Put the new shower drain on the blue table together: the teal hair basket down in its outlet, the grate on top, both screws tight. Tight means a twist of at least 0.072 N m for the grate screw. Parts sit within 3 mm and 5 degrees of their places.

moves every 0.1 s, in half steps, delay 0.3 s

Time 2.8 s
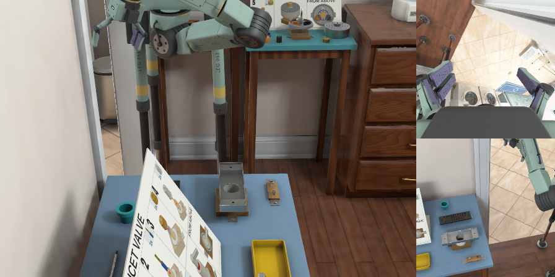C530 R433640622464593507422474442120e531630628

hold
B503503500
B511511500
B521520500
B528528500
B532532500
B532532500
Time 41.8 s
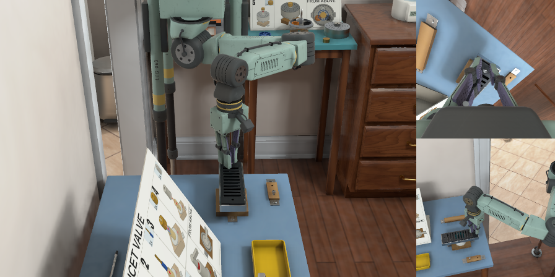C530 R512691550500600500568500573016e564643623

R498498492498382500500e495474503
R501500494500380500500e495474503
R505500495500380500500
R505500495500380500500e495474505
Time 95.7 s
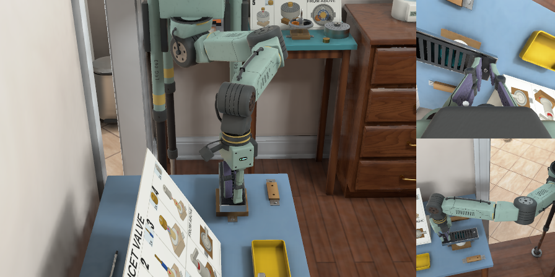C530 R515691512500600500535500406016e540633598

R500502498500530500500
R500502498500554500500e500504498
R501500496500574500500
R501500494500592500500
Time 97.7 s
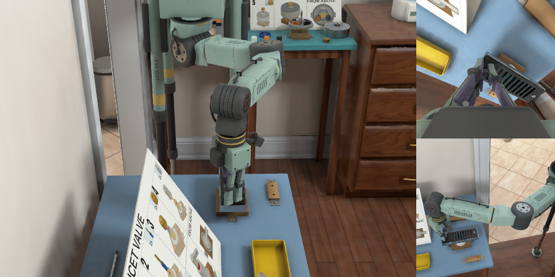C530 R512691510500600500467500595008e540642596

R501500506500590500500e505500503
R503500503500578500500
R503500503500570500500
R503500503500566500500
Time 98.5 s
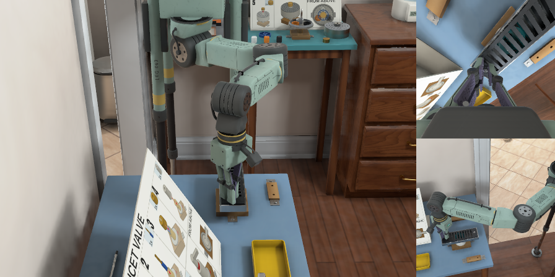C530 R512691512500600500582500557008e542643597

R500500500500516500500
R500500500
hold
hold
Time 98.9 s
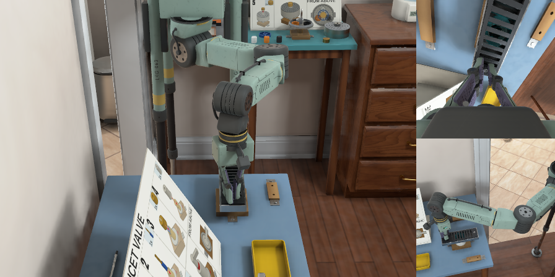C530 R513691513500600500597500526008e542644597

R500500500500500500532
hold
hold
hold
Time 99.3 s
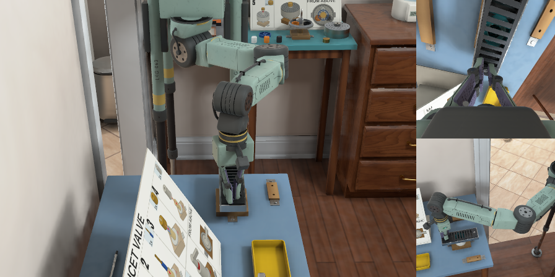C530 R513691513500600500597500525009e542644597

hold
hold
hold
hold
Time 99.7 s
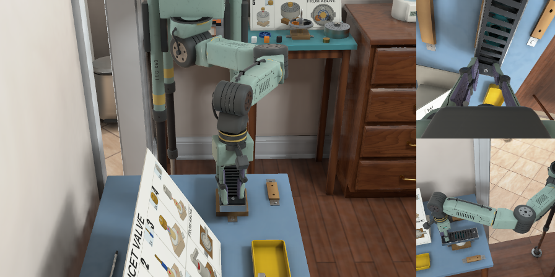C530 R513691513500600500597500525039e542644597

R500490500
R500470500
R498446511492490502500e515470519
R495428532480476502500e546460549
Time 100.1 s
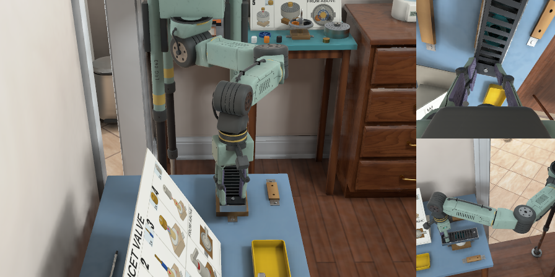C530 R513690513500600500597500525040e542644597

R495428552468462505500e573464578
R493438563461454509500e580474595
R492448567459450509500
R490450568461450509500
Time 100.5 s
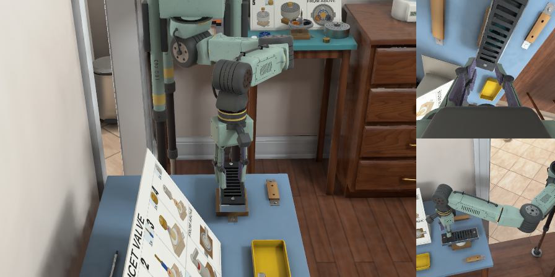C530 R512677518499599487592506539040e550637606

R491456561463454510500
R493462553469460509500
R496472538477470505500e519480549
R497480525484480503500e509482533
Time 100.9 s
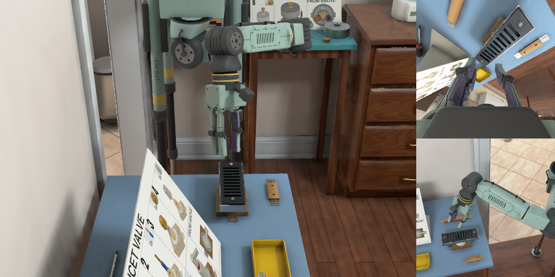C530 R510667532504591458572526564040e563633626

R499490515493490504500
R499498506498496502500
hold
hold
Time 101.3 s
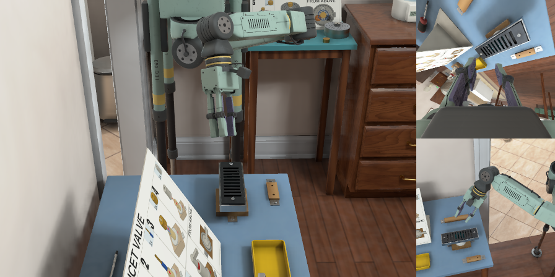C530 R509662538509585448560537571040e565630634

hold
hold
hold
hold
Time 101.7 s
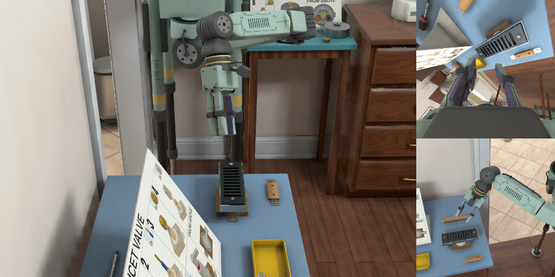C530 R509662539509585448560537571040e566630634

hold
hold
hold
hold
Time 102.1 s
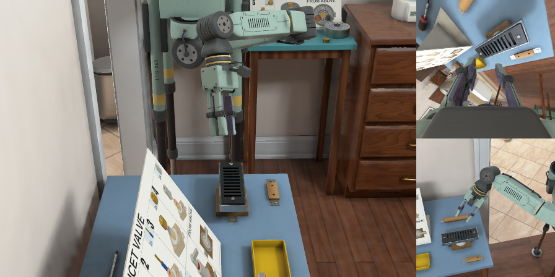C530 R509662539509585448560537571040e565630634

hold
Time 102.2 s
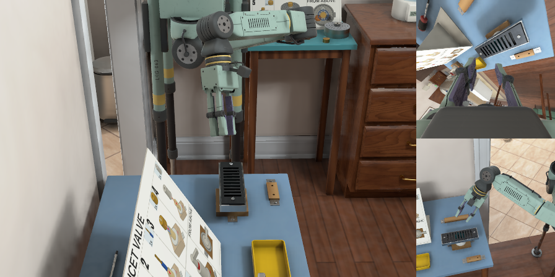C530 R509662539509585448560537571040e565630634

hold
hold
hold
hold
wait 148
done
